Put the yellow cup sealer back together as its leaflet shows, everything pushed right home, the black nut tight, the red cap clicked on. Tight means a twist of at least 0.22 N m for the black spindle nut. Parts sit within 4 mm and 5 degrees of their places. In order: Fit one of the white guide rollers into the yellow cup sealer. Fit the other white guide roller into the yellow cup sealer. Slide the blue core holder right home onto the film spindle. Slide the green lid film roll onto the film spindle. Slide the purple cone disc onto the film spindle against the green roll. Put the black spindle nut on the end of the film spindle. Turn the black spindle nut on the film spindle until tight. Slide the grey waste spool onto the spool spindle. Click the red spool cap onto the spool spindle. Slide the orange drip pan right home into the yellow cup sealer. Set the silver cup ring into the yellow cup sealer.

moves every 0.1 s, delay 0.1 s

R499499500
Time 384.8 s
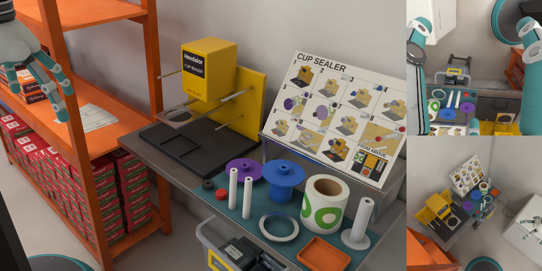C532 R418572392500600500507500600158t500410647i585472647m553573647r447573647l415472647e353456448

R503495502500504500500t500504500i496501500m498497500r502497500l504501500
R509488504500509499500t500507500i493502500m496494500r504494500l507502500
R520488509500515499500t500510500i491503500m494492500r506492500l509503500
R533495514500520499500t500510500i491503500m494492500r506492500l509503500
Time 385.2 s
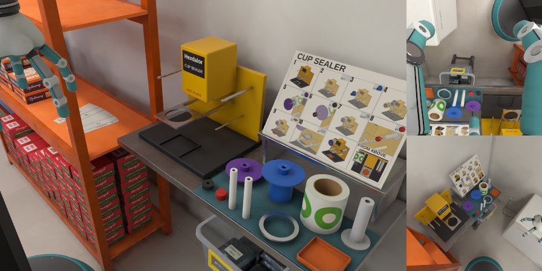C532 R422569393500600500517500599153t500416647i580474647m550568647r450568647l420474647e353456449

R542503517501524498500t500509500i490503500m494492500r506492500l510503500
R545508518501525498500t500506500i490504500m494491500r506491500l510504500
R544511517500526498500t500505500i490504500m494491500r506491500l510504500
R543511517500526497500t500505500i490504500m494491500r506491500l510504500
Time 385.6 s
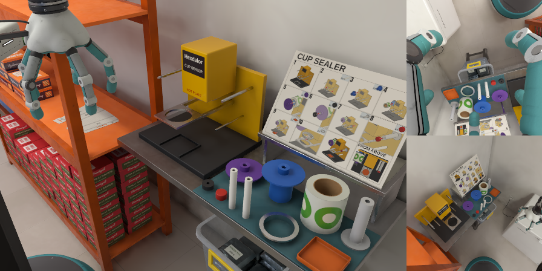C532 R440571401502600500551499586128t500427647i568478647m542558647r458558647l432478647e361458447

R542511517500526497500t500506500i490503500m493491500r507491500l510503500
R541511516501526497500t500507500i489503500m493491500r507491500l511503500
R541510516501526497500t500508500i489503500m493491500r507491500l511503500
R541510516500526497500t500509500i489503500m493491500r507491500l511503500
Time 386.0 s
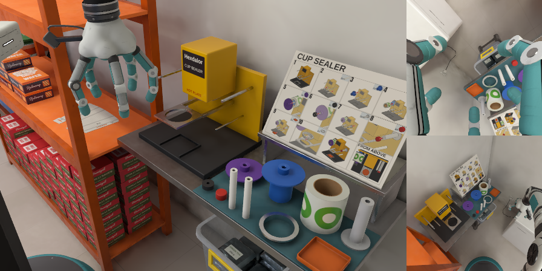C532 R460576408505600499581497559105t500434647i556482647m534547647r466547647l444482647e373464446

R541510516500526498500t500509500i489504500m493491500r507491500l511504500
R542509516501526498500t500509500i489504500m493491500r507491500l511504500
R543508516501526497500t500509500i489504500m493490500r507490500l511504500
R543508516500526497500t500510500i489504500m493490500r507490500l511504500
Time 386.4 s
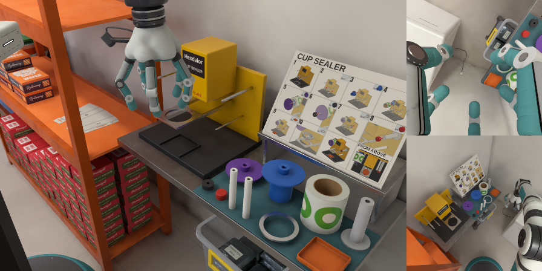C532 R479581415506600497597495522080t500445647i543486647m526536647r474536647l457486647e386472446

R542507516500526497500t500510500i489504500m493490500r507490500l511504500
R541506516500524498500t500511500i493502500m496495500r504495500l506502500
R535505514500520498500t500511499i494502499m496495499r504495499l506502499
R526504510500515498500t500511499i495501499m498496499r502496499l505501499
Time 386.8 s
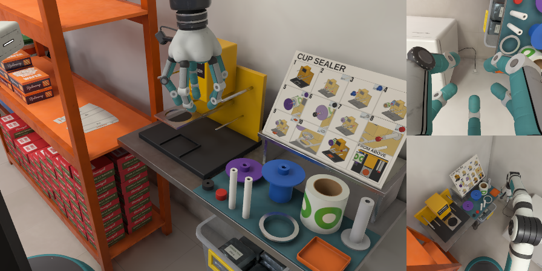C532 R498584423507600494599492485056t500458647i532490647m519527647r481527647l468490647e399484448

R515501506500509498500t500508500
Rt500505499i490503497m494492497r506492497l509503497
R499499500500501499500t500500501i499500500m499499500r501499500l501500500
R498499499t500502500
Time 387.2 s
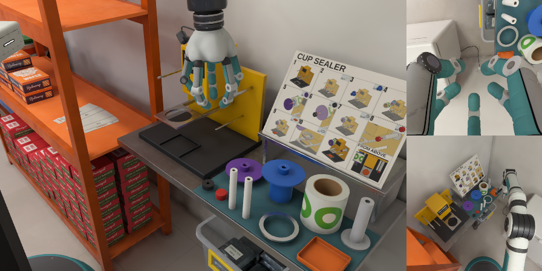C532 R504585425508599493596491473040t500468646i525492645m515521645r485521645l475492645e404490450

Rt500504499i497501499m498497499r502497499l504501499
Rt500502500i502499501m501502501r499502501l498500501 B500497503
Rt500502499i498501499m499498499r501499499l502501499 B501490511
Rt500500501i503499501m502503501r498503501l497499501 B502480522
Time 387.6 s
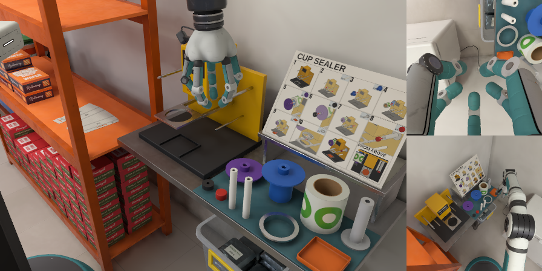C532 R505585426508599493596490474039t500470646i525492646m515521646r485521646l475492646e404490449

B504469533
R499500496501500500500 B505460542
R499500497 B507453551
B508446558
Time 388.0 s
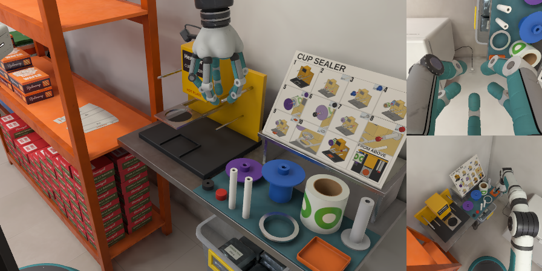C532 R509586431509599494598491485041t500470647i527491646m517523646r483523646l473491646e407490445

B509441564
B510437569
B510435571
B510435572
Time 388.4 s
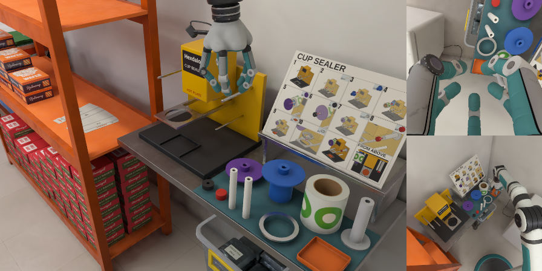C532 R515585444510599496599491505042t500470647i527491646m517523646r483523646l473491646e412490437

B510436571
B510438568
B509442563
B508448557
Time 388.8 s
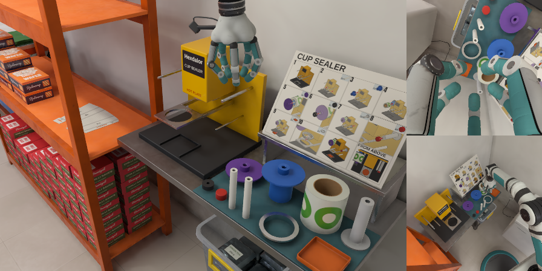C532 R519586458510599498596491526042t500470647i527491646m517523646r483523646l473491646e420490429

B506455549
B505463540
B503472531
B502481521
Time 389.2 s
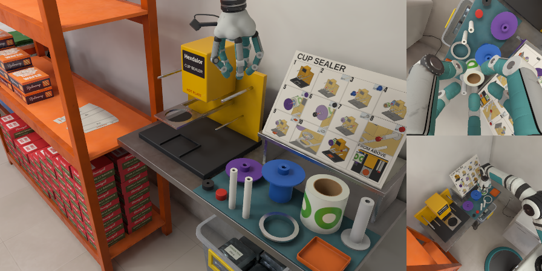C532 R520586467510599500592491539042t500470647i527491646m517523646r483523646l473491646e426490424

B501491509
hold
hold
hold
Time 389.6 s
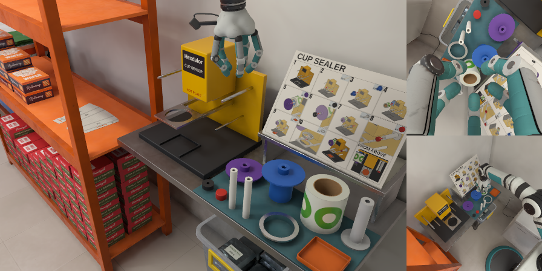C532 R520586469510599500590491542042t500470647i527491646m517523646r483523646l473491646e428490423

hold
hold
R500500498
R499502499e501505501
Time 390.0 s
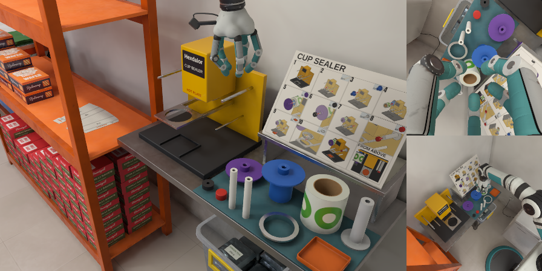C532 R520586469510599500591491541042t500470647i527491646m517523646r483523646l473491646e428490423

R499506499e501509501
R499511499e501514501
R499515499e501518501
R499518499e501521501
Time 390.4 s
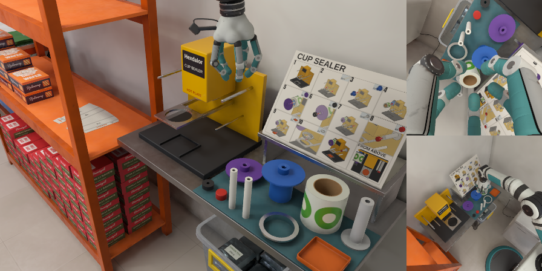C532 R520590469510599500591491541042t500470647i527491646m517523646r483523646l473491646e428493424

R499521499e501523501
R499525498e502524501
R499523498e502523501
R500519499e501522501
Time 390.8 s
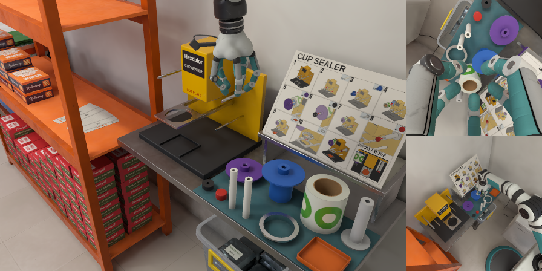C532 R519600469510599500591491541042t500470647i527491646m517523646r483523646l473491646e428502424

R499518499e501522501
R499519499e501522501
R499519499e501522501
R499519499e501522501
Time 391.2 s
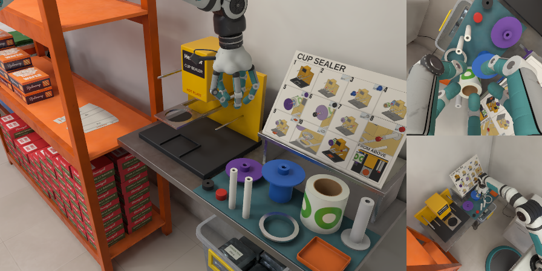C532 R520609469510599500591491541042t500470647i527491646m517523646r483523646l473491646e428511424

R499520498e501522501
R500518498e501522500
R500519499e501523501
R499519499e501522501
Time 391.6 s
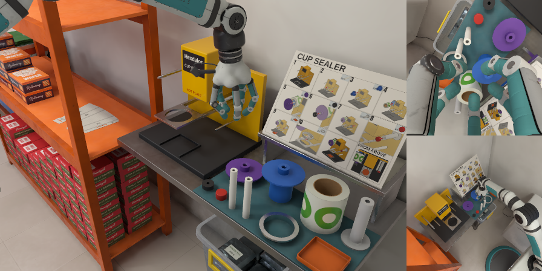C532 R520618469510599500590491541042t500470647i527491646m517523646r483523646l473491646e428520424

R499520499e501522501
R499519499e501522501
R499520499e501522501
R499518499e501521501
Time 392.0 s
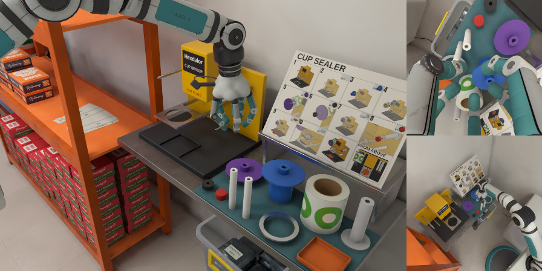C532 R520627469510599500591491541042t500470647i527491646m517523646r483523646l473491646e428529424

R499517499e501521500
R500519499e501522501
R500519499e501522501
R499518498e501521500
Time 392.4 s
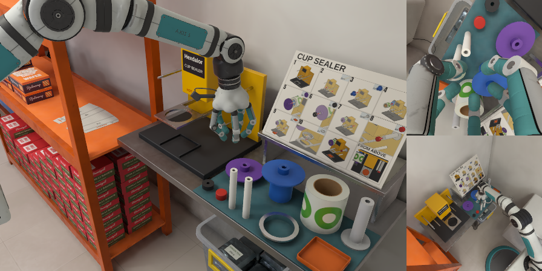C532 R520636469510599500590491541042t500470647i527491646m517523646r483523646l473491646e428538424

R499519498e501522500
R499521499e501523501
R500520499e501522501
R499518499e501521501
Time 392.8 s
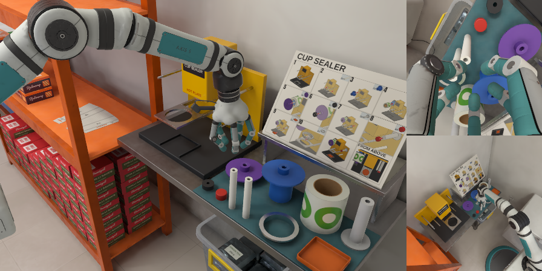C532 R519645469510599500591491541042t500470647i527491646m517523646r483523646l473491646e428547424

R499518499e501521500
R499517499e501521500
R500514499e500520500
R500509499e500516500
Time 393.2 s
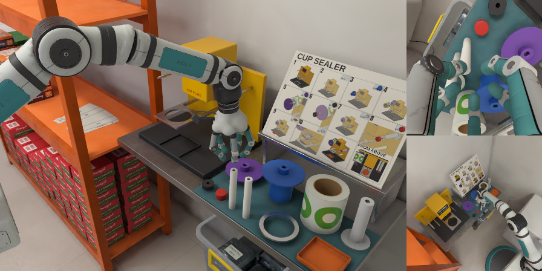C532 R519653469510599500591491541042t500470647i527491646m517523646r483523646l473491646e428556424

R499505499e500510500
hold
hold
R502508490
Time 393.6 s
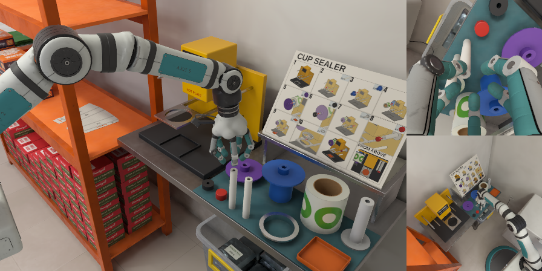C532 R519655469510599500590491541042t500470647i527491646m517523646r483523646l473491646e428560423

R503517482
R503519485500501500500
R500516494
R499514498
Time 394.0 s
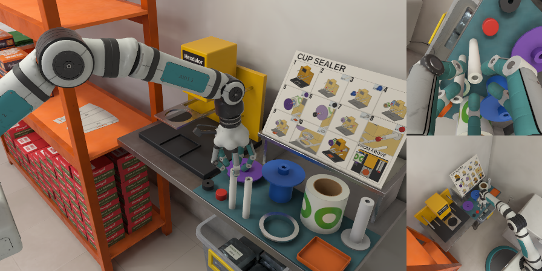C532 R521662464510599500591491541042t500471647i527491646m517523646r483523646l473491646e429561422

R499512499
R500507499
hold
hold
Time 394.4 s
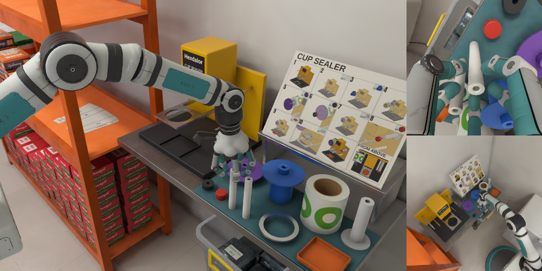C532 R521666464510599500591491541042t500471647i527491646m517523646r483523646l473491646e430563422

Rt500503499i499500500m499499500r501499500l501500500
Rt500506499i496501500m497496500r503496500l504501500
Rt500509500i493503500m495494500r505493500l508503500
Rt500510500i490503500m494492500r506492500l510503500
Rt500511500i489504500m493491500r507491500l511504500
Rt500502499i498501499m499498499r501498499l502501499
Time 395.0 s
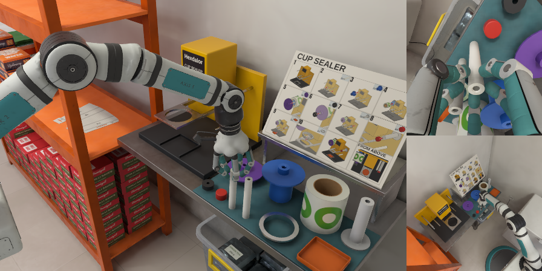C532 R521666464510599500591491541027t500479647i521493647m513518647r487518647l479493647e430563422

Rt500505497i493502496m495493496r505493496l507502496
Rt500509495i487504492m492488492r508488492l513504492
Rt500512494i483506490m490485490r511485490l517505490
Rm490487491r510487491
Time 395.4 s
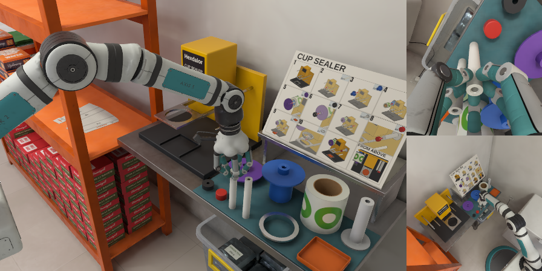C532 R521667464510599500591491541017t500484645i516494645m510513646r490513646l484495645e430563422

R499497499l515505491
R499488499i485505491
R499477499
R500471499
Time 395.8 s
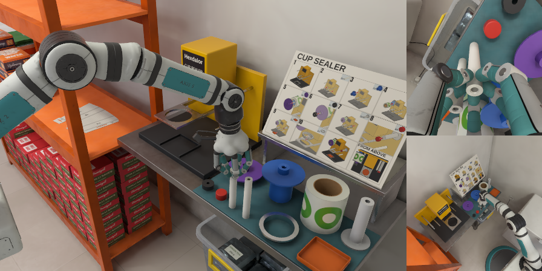C532 R521665464510599500591491541016t500485645i516495645m509513645r490512646l485495645e430562422

R499473499
R499484499
R499494500
hold
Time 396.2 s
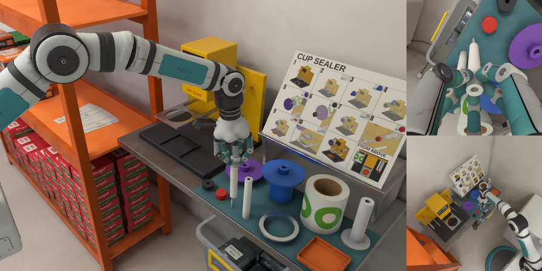C532 R520654464510599500591490541016t500485645i516495645m509513645r490512645l485495645e428558421

R500500499
hold
Rr511488491l515503492
R499498498
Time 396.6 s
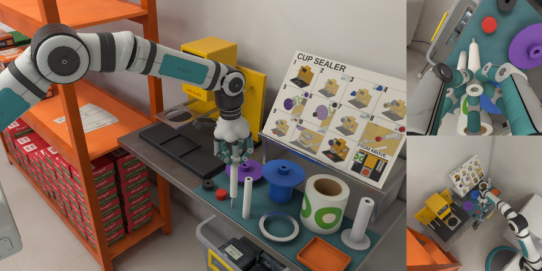C532 R521655464510599500591491541016t500485645i516495645m509513645r490512645l485495645e428559421

hold
hold
R499499499
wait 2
R496493501503505497500
R492488505505511494500
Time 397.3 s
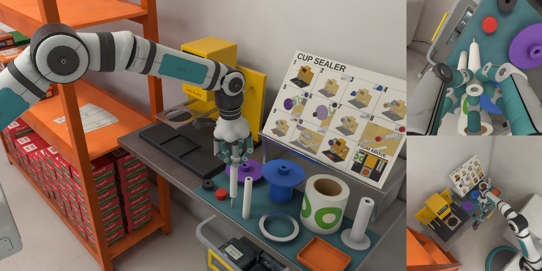C532 R521654464510599500591491541016t500485645i516495645m509513645r490513645l485495645e428558421

R484490512508516493500
R478498518511520493500
R476503520513522493500
R475506520514523493500
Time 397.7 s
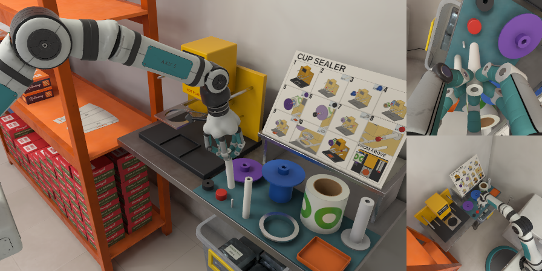C532 R515652470521597508596478517016t500485645i516495645m509513645r490513645l485495645e419549420

R476509518516523495500
R477510517517522496500
R479510515517521496500
R480509515518521497500
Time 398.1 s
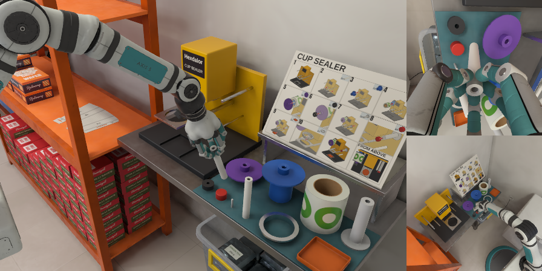C532 R505656479534592520593471477016t500485645i516495645m509513645r490513645l485495645e411543420

R481509514519520498500
R482510513520519499500
R483510511520518499500
R485508511519517500500
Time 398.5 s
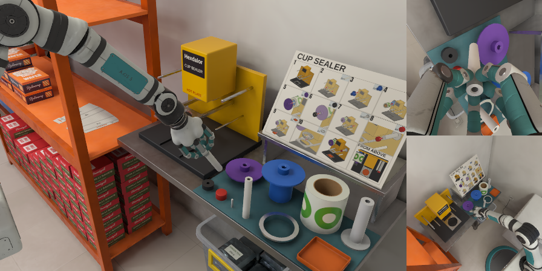C532 R497660486545583533579480443015t500485645i516495645m509513645r490513645l485495645e407540420

R485508511519516501500
R484509512521515501500
R484509513523515502500
R485509511524515503500
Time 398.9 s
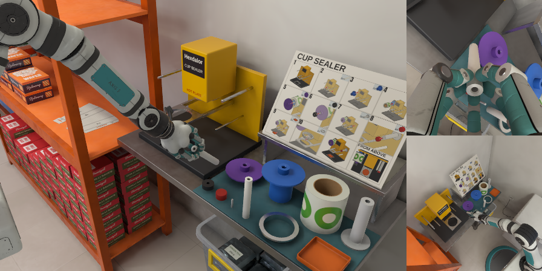C532 R490664491554572543562501421015t500485645i516495645m509513645r490513645l485495645e406541423

R486510511524514504500
R487509510525513504500
R488509510525511504500t500511493i485505492r512489491
R488509511526510505500
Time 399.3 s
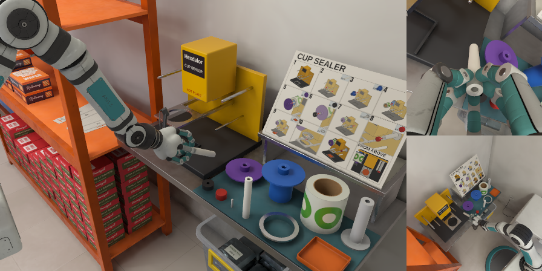C532 R484668497561557554542534416015t500485645i516495645m509513645r490512645l485495645e407544428

R490509511526510505500
R491509511526508505500
R493508511527507505500
R495507511527506505500
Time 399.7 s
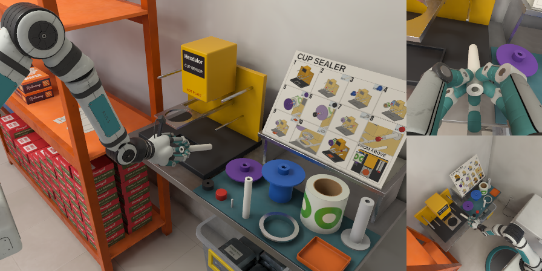C532 R480672503566539564526568431015t500485645i516495646m510513646r491513645l485495645e411553436

R498505511527504504500
R501504511526503503500
R504503509521502502500
R507501508514502501500
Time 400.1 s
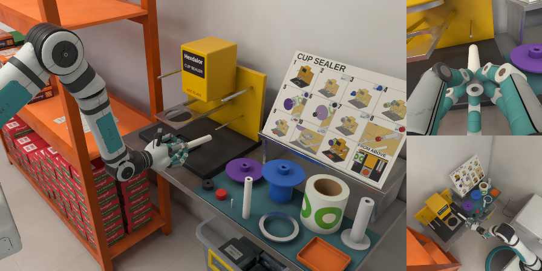C532 R479674509569517570516591462015t500485645i516495646m510513646r491513645l485495645e417566444

R505499504508501501500
hold
R500499499
hold
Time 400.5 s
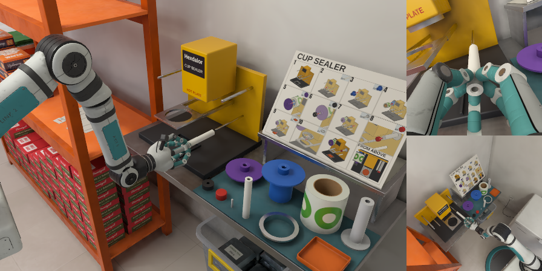C532 R481675511570508571514596475015t500485645i516495646m510513646r491513645l485495645e418571446

hold
R502499503501501498500
R505500509502502497500
R506501510502502498500
R506500506t500511494i484505490r510488491l515503492
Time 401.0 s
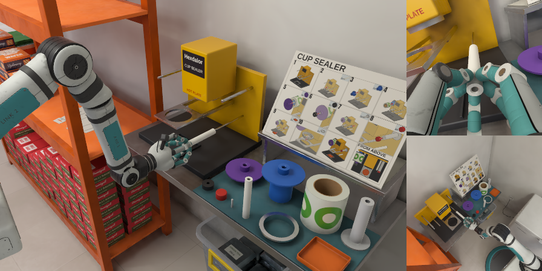C532 R482675513571506570516596476015t500485645i516495646m510513646r491513645l485495645e418574448

R506498504
R506498504
R504499502
R501499500
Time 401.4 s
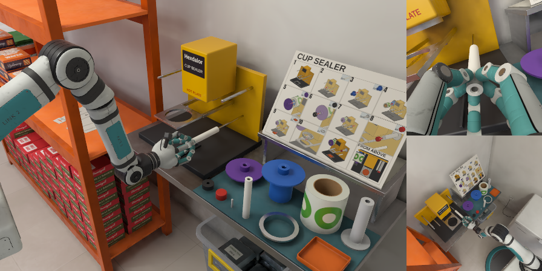C532 R485675517572505570516596477015t500485645i516495646m510513645r491513645l485495645e418575449

hold
hold
R514499512
R528499525
R533499530
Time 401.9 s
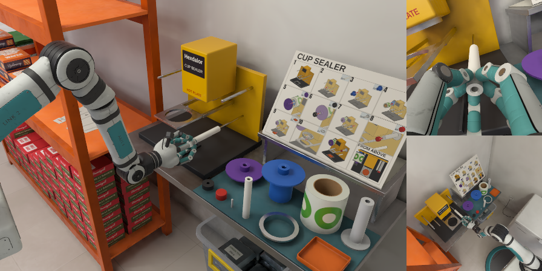C532 R488675519572505570516596477015t500485645i516495646m510513645r491513645l485495645e419577449

R532498530
R532497530
R531498529
R525498524
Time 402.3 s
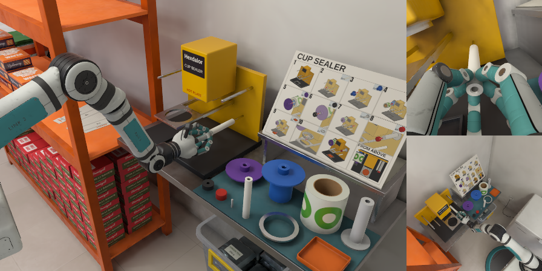C532 R502675533572504570516596477015t500485645i516495646m510513645r491513645l485495645e421585451

R519498517
R513498511
R508498507
hold
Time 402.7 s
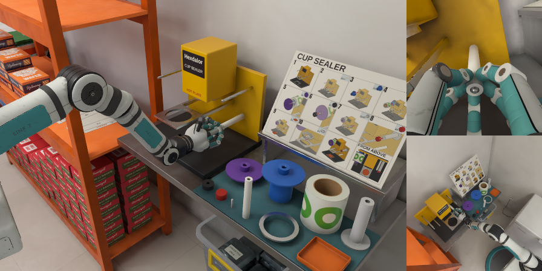C532 R512675542572505569516596477015t500485645i516495646m510513645r491513645l485495645e423592452

R502498502
hold
Ri485506490m490488491r510490492l515502491
Rt500509495i488505493m492491494r508492494l511502494
R501498501t500503498i496502498m497497498r503497498l504501498
R501498500t500499500i500499500m501500500r499500500l500500501
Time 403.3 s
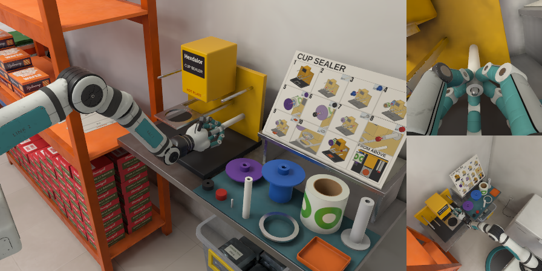C532 R512675542572505569516596477016t500485645i516495645m510513645r491513645l485495645e423593452

R501498500l499500500
Rt500499500i501500500m500501500r500501500
Ri501500500m500501500r500501500l499500500
Rt500497500i503499500m501503500r499503500l497499500
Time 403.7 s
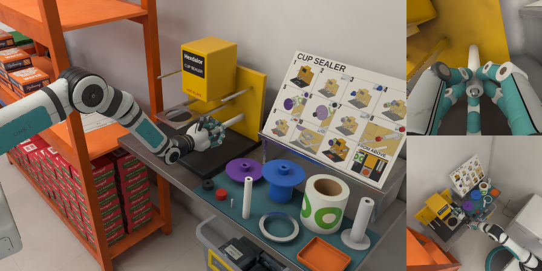C532 R512675543572505569516596477019t500483646i518494646m511514646r489514646l483495646e423593452

Rt500492500i507498500m504506500r496507500l492497500
Rm504506500
Rt500495501r497505501l495498501
Ri502500501m502502501r498502501
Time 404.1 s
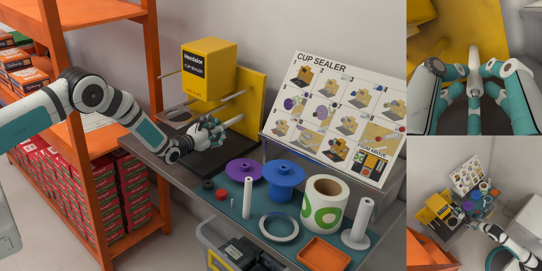C532 R512675543572505570516596477033t500475646i523492646m514519646r486520646l477492646e423593452

Rt500499501
hold
hold
hold
